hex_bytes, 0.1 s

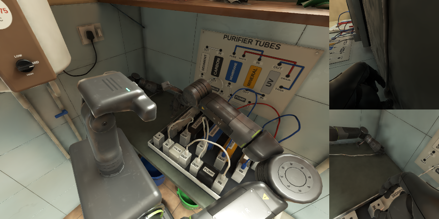R 35 445 509, -33 94 2, 8 0 100, 31, tips 16 24 124, 24 70 125, 6 70 125, -10 40 66, -21 39 60. L -41 657 1008, 65 54 53, -64 0 77, 14, tips 15 -26 124, 15 -68 125, 7 -44 74, -10 -40 66, -22 -39 60. Base. Camera 1569, 0 65 76, 100 0 0

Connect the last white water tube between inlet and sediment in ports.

800800800800800800AED800800800800800800800800800800800800800800800800800800800800800D9D800800800800800800800800800800800800800800800800800800
